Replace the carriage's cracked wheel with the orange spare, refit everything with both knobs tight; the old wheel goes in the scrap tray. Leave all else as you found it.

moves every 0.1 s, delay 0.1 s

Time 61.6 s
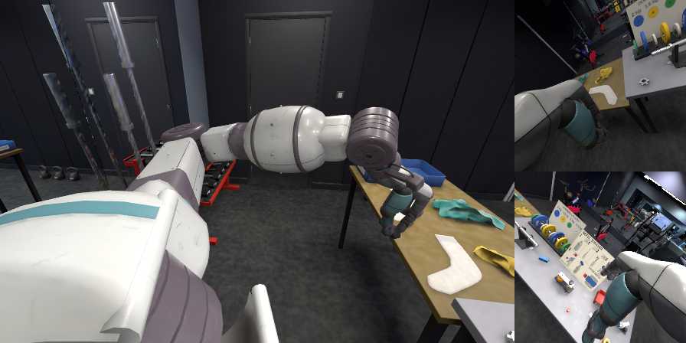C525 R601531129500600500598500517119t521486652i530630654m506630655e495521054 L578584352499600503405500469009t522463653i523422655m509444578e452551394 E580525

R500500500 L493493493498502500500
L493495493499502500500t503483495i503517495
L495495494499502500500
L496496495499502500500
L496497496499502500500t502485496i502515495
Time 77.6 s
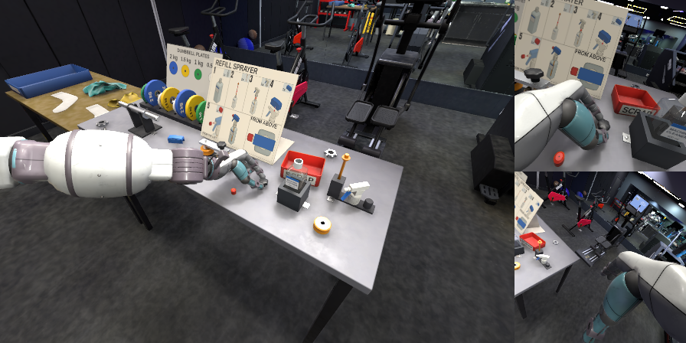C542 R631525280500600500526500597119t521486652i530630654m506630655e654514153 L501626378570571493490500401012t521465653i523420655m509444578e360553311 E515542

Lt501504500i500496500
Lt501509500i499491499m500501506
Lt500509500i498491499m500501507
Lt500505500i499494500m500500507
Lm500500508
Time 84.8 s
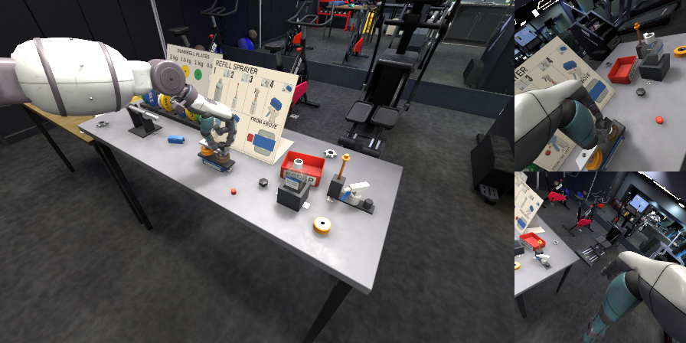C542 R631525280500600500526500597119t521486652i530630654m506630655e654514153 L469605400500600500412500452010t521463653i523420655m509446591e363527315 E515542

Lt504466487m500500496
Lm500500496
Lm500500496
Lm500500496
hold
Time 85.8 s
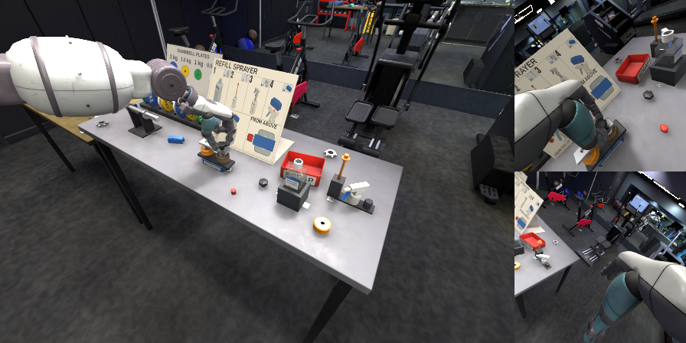C542 R631525280500600500526500597119t521486652i530630654m506630655e654514153 L469605400501600499424500435009t521462653i524421655m509446580e363525314 E515542

L499500500500470500500
L499500500501469500500
L499500500501469501500
L499500500501470501500
L499500501501480501500
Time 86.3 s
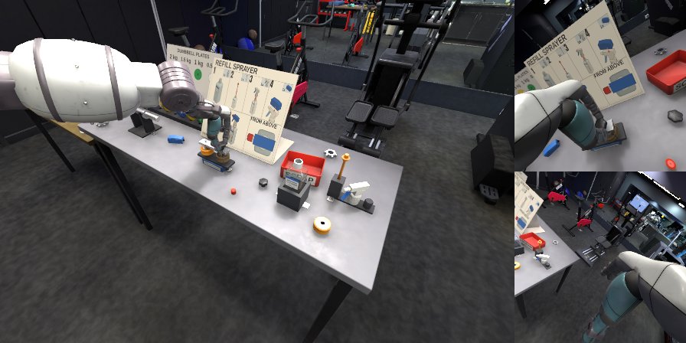C542 R631525280500600500526500597119t521486652i530630654m506630655e654514153 L469604399501600500473500404009t521462653i524421655m509445580e364525315 E515542

L499499501500491500500
L499499501500498500500
hold
L499500500500500500500
hold
Lt506466486m500499499
hold
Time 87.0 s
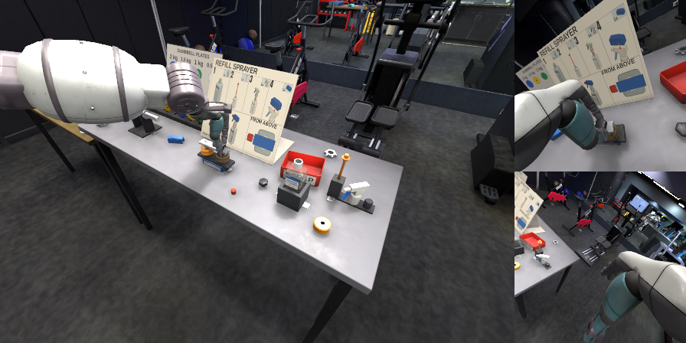C542 R631525280500600500526500597119t521486652i530630654m506630655e654514153 L469604400501600500481500402009t521462653i524421655m509445579e365525316 E515542

Lt505469489i505533487
Lt502486496i502515495
Lt499500500i499500500m500501501
L501500500t501501500i495499500
Lt500501500i498500500
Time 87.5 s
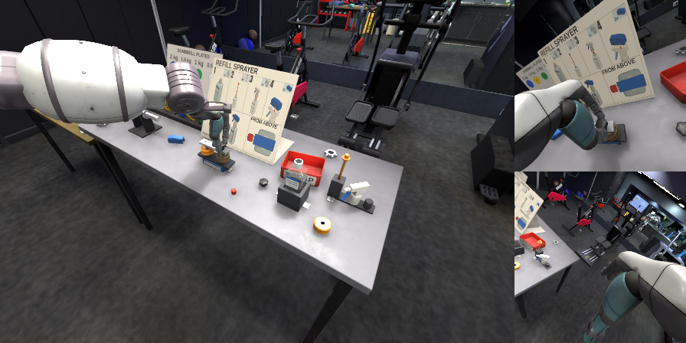C542 R631525280500600500526500597119t521486652i530630654m506630655e654514153 L469604400501600500481500402011t521464653i525420655m509444579e366525316 E515542

Li499500500
Lt501501500i499499499
Lt500505500i498495499m500500502
Lt501510500i498491499m500501507
Lt500508500m500500507
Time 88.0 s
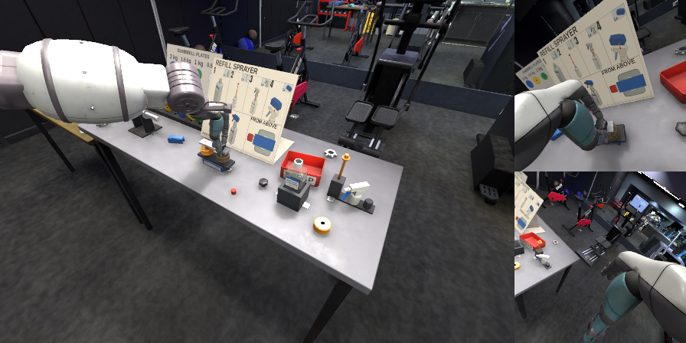C542 R631525280500600500526500597119t521486652i530630654m506630655e654514153 L469604400501600500480500402015t521466653i524417655m509445580e366525316 E515542

Lt500504500i499497500m499500508
Lm499500507
Lt500499500i500501500
L494500494500503500500
L486500487500506501500m500500502
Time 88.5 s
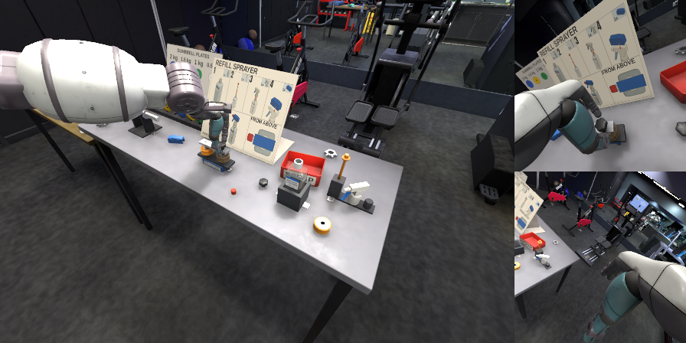C542 R631525280500600500526500597119t521486652i530630654m506630655e654514153 L469604399501600500480500402024t521473653i522411655m508446592e365525315 E515542

L482499483500508501500
L485499484500508500500i500502500
L492500484500509499500i501506500
L499499484500509500500i501509499
L506499485499509500500i501509499
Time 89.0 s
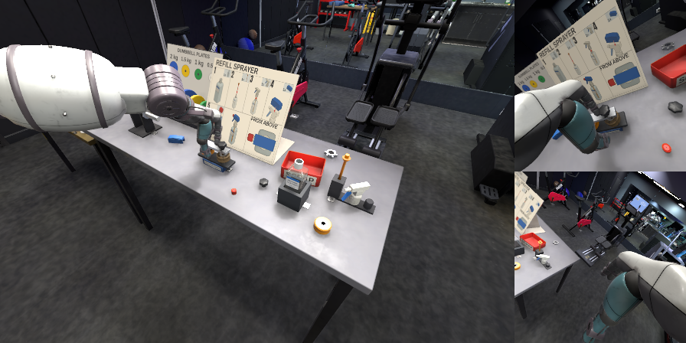C542 R631525280500600500526500597119t521486652i530630654m506630655e654514153 L462604392500600501467501406026t521473653i521406655m508446593e356527307 E515542

L512499488499509500500i501508499e501496500
L516500495500509500500
L516500501500509500500i500499500
L513501508499509500500i499496501
L509501513499509500500i499494501
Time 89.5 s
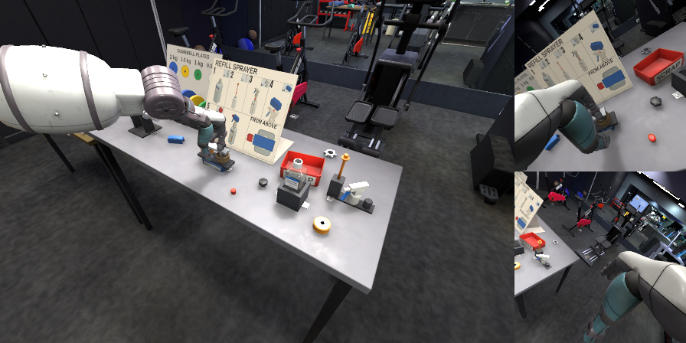C542 R631525280500600500526500597119t521486652i530630654m506630655e654514153 L467603389500600500454500411020t521473653i523419653m508446593e357526309 E515542

L503500517500509500500i499491502
L497500519500508500500i498489502
L490500519500507500500i497487502
L483501516500507500500i496490501
L480502509500508500500e493501493
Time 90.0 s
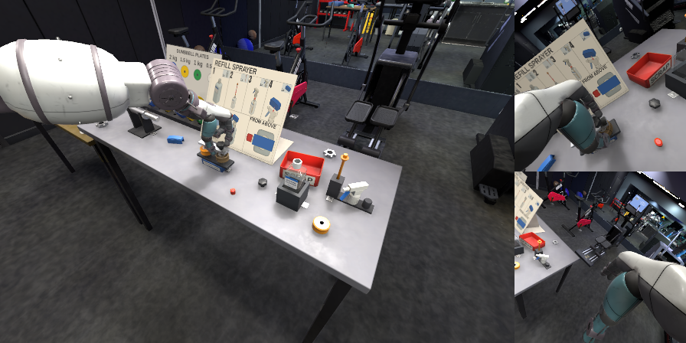C542 R631525280500600500526500597119t521486652i530630654m506630655e653514153 L467603396500600500440500420026t521472653i522406656m508446593e358526310 E515542

L480502502500508500500i498502499e491502491
L484501495500508500500i499505499e491501490
L488501490499508500500i500507499e489504489
L494500487499508500500i500510499e491505491
L500500484499509500500i501513499e495501494
